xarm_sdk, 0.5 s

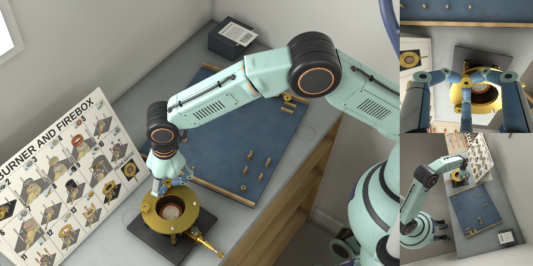R 469 377 100, 0 1 -100, -95 32 0, 19, tips 0 -18 131, 15 8 132, -15 9 132. Base. Camera -48 901 1229, 39 -49 -78, -79 -61 0
arm.set_servo_cartesian([468.6, 377.5, 99.5, 179.9, 0.4, -108.9])
arm.set_gripper_position(113)
arm.move_thumb(0.0, -18.3, 131.3)
arm.move_index(15.1, 8.2, 131.8)
arm.move_middle(-14.6, 8.6, 131.9)
base.move(0.0, 0.0, 0.0)

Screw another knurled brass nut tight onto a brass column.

arm.set_servo_cartesian([467.8, 376.8, 99.5, 179.8, -0.1, -176.8])
arm.set_gripper_position(27)
arm.move_thumb(0.0, -13.6, 128.7)
arm.move_index(6.1, 4.1, 126.8)
arm.move_middle(-6.9, 5.2, 127.9)
